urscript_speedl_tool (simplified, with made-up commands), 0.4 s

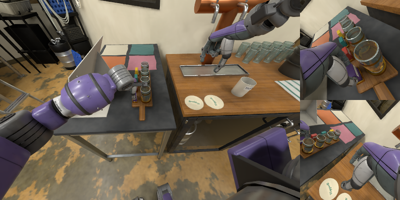R 219 195 340, 0 100 0, -34 0 94, 38, tips 15 10 124, 15 83 126, 7 44 74, -10 40 66. L -89 412 388, 1 100 0, 5 0 -100, 22, tips 16 -21 124, 16 -70 125, 6 -45 63, -10 -43 56. Base. Head -20 50. Camera 1327, 0 77 64, 100 0 0

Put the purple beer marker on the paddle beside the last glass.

right: speedl(in_tool([0.000, 0.000, 0.000, 0.00, 0.00, 0.00]), a=5)
right: rq_move(153)
right: set_thumb([0.000, 0.000, 0.000])
right: set_index([0.000, 0.000, 0.000])
right: set_middle([0.000, 0.000, 0.000])
right: set_ring([0.000, 0.000, 0.000])
left: speedl(in_tool([0.001, 0.000, -0.001, 0.00, 0.00, 0.00]), a=5)
left: rq_move(193)
left: set_thumb([-0.005, 0.055, 0.013])
left: set_index([-0.005, -0.051, 0.014])
left: set_middle([0.000, 0.000, 0.000])
left: set_ring([0.000, 0.000, 0.000])
set_base([0.000, 0.000, 0.000])
set_head([0.00, 0.00])
